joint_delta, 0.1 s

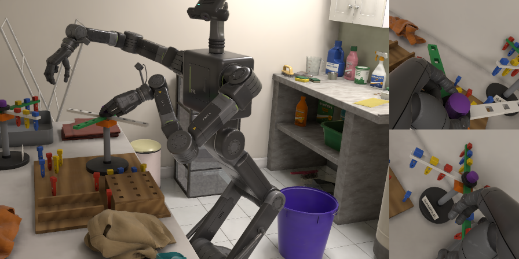R joints 121 69 -108 87 99 -64 1, 521 -416 1124, -1 0 -100, 96 27 0, 46, tips 15 17 124, 23 77 125, 6 77 125, -10 40 66, -21 39 60. L joints 50 2 -67 121 -8 -102 125, 422 -122 1061, 47 -70 -54, -83 -56 0, 20, tips 16 -21 124, 15 -68 126, 7 -45 65, -10 -42 58, -21 -41 52. Torso joints 318. Base. Camera 1043 1523 1542, -51 -81 -30, -85 52 4

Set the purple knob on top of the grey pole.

R458483543466647465238501t500499500i500500500m500500500r500500500l500500500 L514490514504512482490504t500503500i500497500m500500500r500500500l500500500 B500500500
